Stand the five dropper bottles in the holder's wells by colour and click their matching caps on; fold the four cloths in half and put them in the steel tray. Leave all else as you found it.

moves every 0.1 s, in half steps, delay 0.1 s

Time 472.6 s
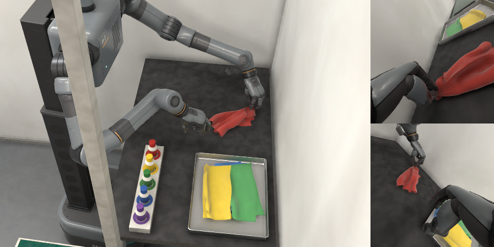C547 R516836556499600500599501516050t517514624i527580625m506580625r487540566e423800495 L582860615505599491451510586000t515464623i524451624m506448622r486457556e488785654

R508502522 L502500530
R506502518500498500500 L502500527
R505502517 L503500522
R504502514 L503500518
R503502512 L503500515
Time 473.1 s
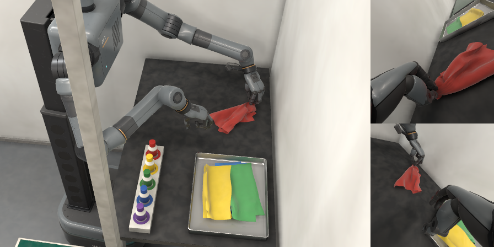C547 R518837561499600500599501516050t517514624i527580625m506580625r487540566e426801498 L583860622505599491451510586000t515464623i524451624m506448622r486457556e489784655

R503500510 L501500511
R501500506 L499500507
L499500504
hold
R500500500
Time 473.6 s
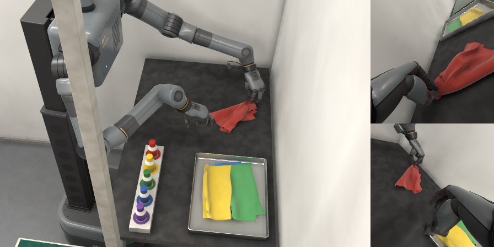C547 R518837562500600500599501517050t517514624i527580625m506580625r487540566e427801499 L583860624505599491451510586000t515464623i524451624m506448622r486457556e489783655

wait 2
L501500496
L500500490500502500500
L498500483
L497500478
L500500472
